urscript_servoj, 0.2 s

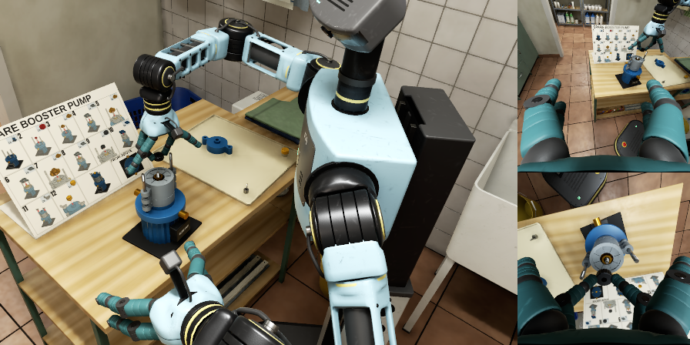R joints 96 40 -90 107 -84 93 -156, 441 -123 1051, 0 -1 -100, 73 68 -1, 112, tips 18 -92 116, 19 93 115, -19 18 131, -19 -17 130. L joints -20 40 66 132 -65 92 -116, 339 335 1182, 59 -68 -43, -73 -68 8, 112, tips 19 66 131, 19 -66 131, -19 -66 131, -19 66 131. Torso joints 742. Base. Camera 220 686 1670, -1 -78 -62, -100 -4 8
servoj([1.6783, 0.7030, -1.5638, 1.8746, -1.4700, 1.6264, -2.7208]) # right
rq_move(0) # right
set_thumb([0.018, -0.092, 0.116]) # right
set_index([0.019, 0.093, 0.115]) # right
set_middle([-0.019, 0.018, 0.131]) # right
set_ring([-0.019, -0.017, 0.130]) # right
servoj([-0.3534, 0.7005, 1.1496, 2.3112, -1.1406, 1.5987, -2.0242]) # left
rq_move(0) # left
set_thumb([0.019, 0.066, 0.131]) # left
set_index([0.019, -0.066, 0.131]) # left
set_middle([-0.019, -0.066, 0.131]) # left
set_ring([-0.019, 0.066, 0.131]) # left
set_torso([0.742])
set_base([0.000, 0.000, 0.0000])

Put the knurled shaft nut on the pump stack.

servoj([1.6740, 0.6916, -1.5589, 1.8663, -1.4785, 1.6231, -2.8126]) # right
set_thumb([0.018, -0.092, 0.115]) # right
set_index([0.019, 0.093, 0.114]) # right
set_middle([-0.019, 0.002, 0.125]) # right
set_ring([-0.019, -0.003, 0.124]) # right
servoj([-0.3533, 0.6998, 1.1502, 2.3114, -1.1396, 1.5992, -2.0244]) # left
set_base([0.000, 0.000, 0.0002])
